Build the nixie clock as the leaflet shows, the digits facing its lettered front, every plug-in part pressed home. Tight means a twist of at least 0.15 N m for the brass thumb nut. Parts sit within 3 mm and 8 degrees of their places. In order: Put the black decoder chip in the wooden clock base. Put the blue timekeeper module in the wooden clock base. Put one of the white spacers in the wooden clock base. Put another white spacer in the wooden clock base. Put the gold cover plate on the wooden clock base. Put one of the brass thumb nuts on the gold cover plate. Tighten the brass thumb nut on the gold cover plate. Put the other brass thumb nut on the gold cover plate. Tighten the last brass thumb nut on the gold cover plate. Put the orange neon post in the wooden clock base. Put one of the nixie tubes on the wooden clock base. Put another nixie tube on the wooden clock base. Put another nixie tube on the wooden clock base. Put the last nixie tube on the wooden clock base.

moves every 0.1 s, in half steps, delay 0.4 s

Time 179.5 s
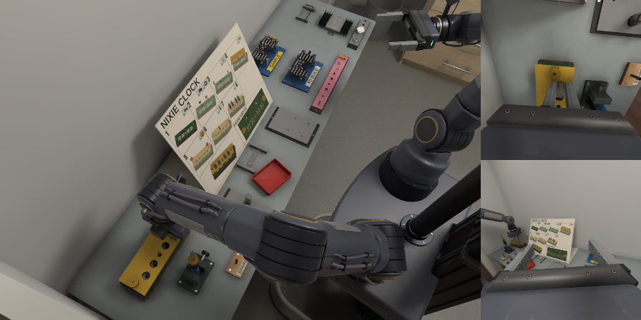C559 R606663452400507494494505600110e666607397 L469727328500600500589500454028e527630291

L503484501
L503464501
L502442499
L503430498500498500500
L514436501500490500500
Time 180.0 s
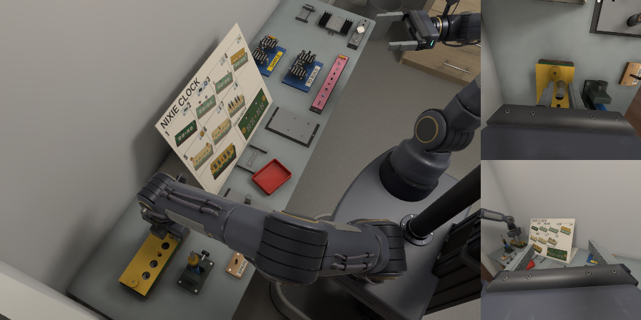C559 R605663452400507494494505600110e666607397 L469725329500600500589500454028e527630291

L525450504500480500500
L543470507500464500500
L562486511500450500500
L584494514500432500500
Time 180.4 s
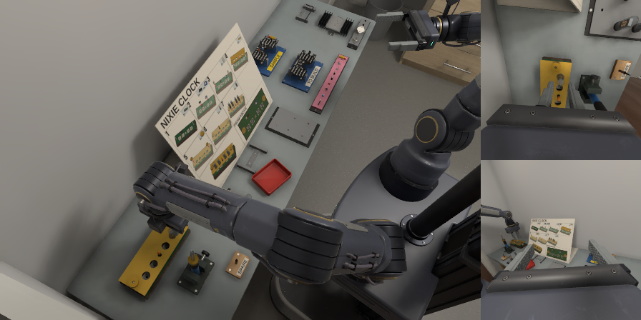C559 R606663452400507494494505600110e666607397 L470713329500600500590500457028e532625290

L601498518500418500500
L613498520500406500500
L618498520502402499500
L612498518502406499500
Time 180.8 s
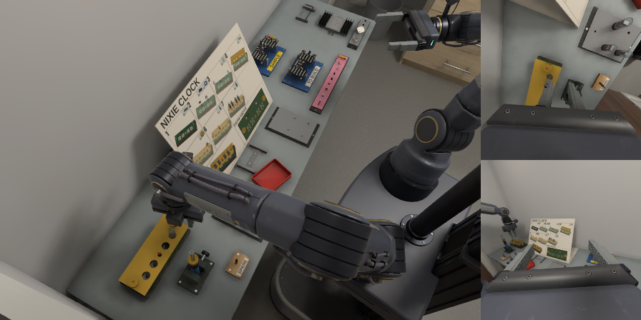C559 R605663452400507494494505600110e666607397 L482709331500600500600500490028e542618290

L602500517499412498500
L582504515499428498500
L564512511502444499500
L543530507502460499500
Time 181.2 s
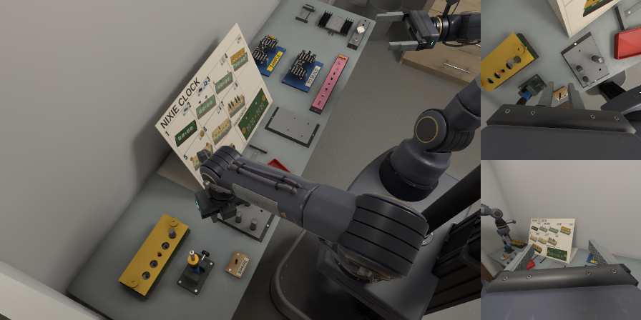C559 R606663452400507494494505600110e666607397 L506709335499600500583500556028e557612289

L528544505500472500500
L514548504499484498500
L505538501
L502522499
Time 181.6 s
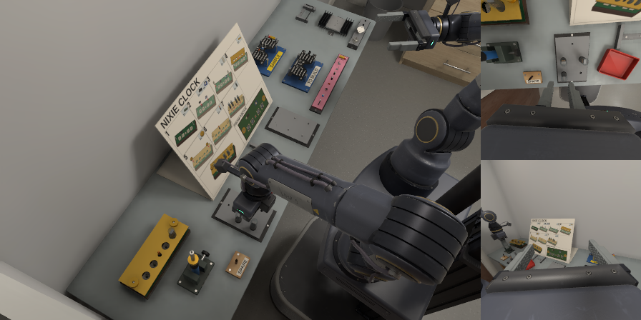C559 R606663452400507494494505600110e666607397 L521713338499600500550500587028e563610288

hold
hold
hold
hold
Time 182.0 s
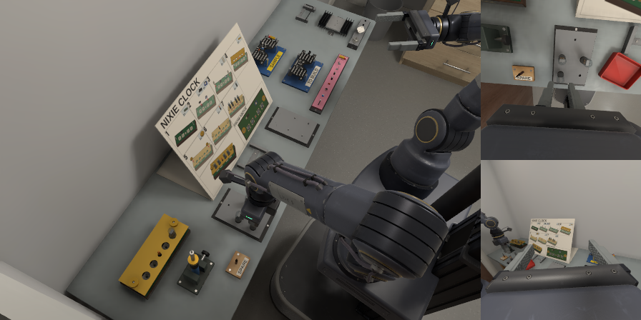C559 R606663452400507494494505600110e666607397 L522720338500600500546500589028e558611290

L499500498
hold
L499500498
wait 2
L500516500
L500534500
L500544500
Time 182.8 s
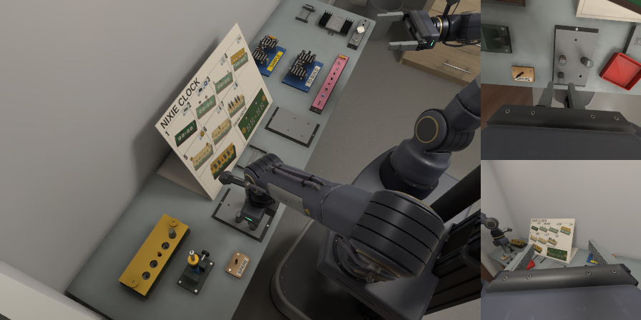C559 R606663452400507494494505600110e666607397 L522720338500600500546500589028e557611290

L502544499501498502500
L502536499
L502526499
hold
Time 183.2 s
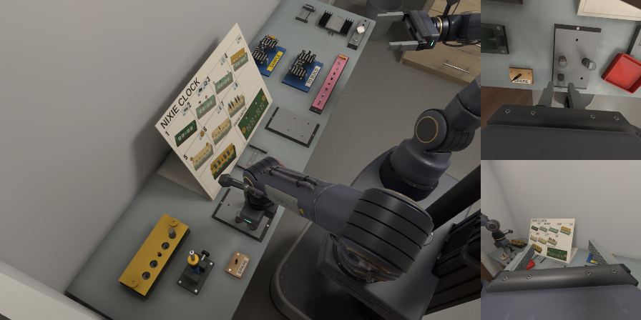C559 R606663452400507494494505600110e666607397 L522727338500600500546500589028e552613292

hold
hold
L500500500500500500472
hold
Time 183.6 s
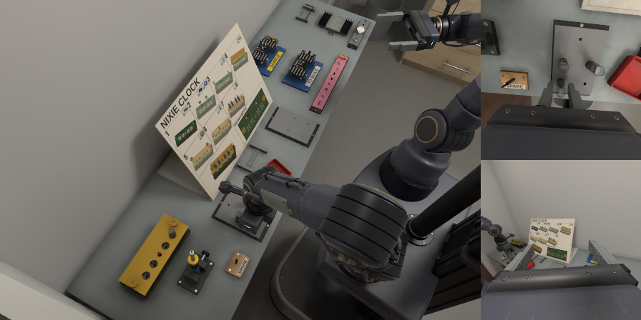C559 R606663452400507494494505600110e666607397 L522732338500600500545500589028e548614294

hold
L501498497
hold
hold
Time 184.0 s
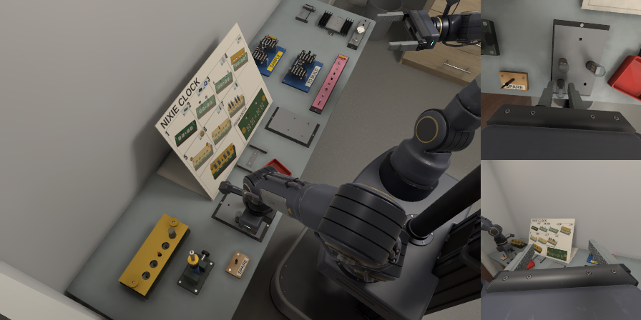C559 R606663452400507494494505600110e666607397 L522732338500600500545500589028e548614294

hold
hold
L502488499
L502472499
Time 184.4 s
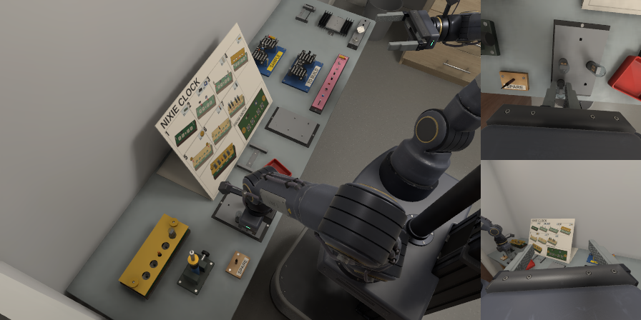C559 R606663452400507494494505600110e666607397 L522732338500600500545500589017e548614294

L499456498500504500500
L497444499500512500500
L488426495500530500500
L476412491500546500500
L460414486500556500500
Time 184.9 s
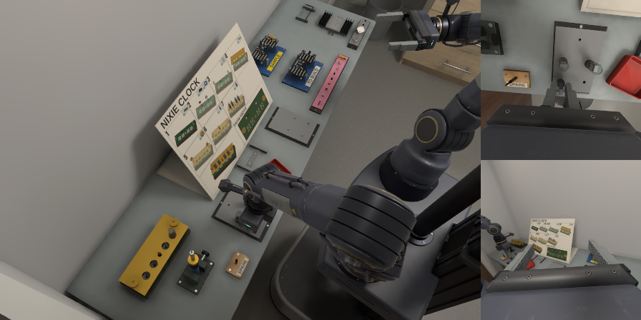C559 R606663452400507494494505600110e666607397 L522725338500600500547500588017e552613292

L442428483500562500500
L421452474499566498500
L404474470500570500500
L389488465500576500500
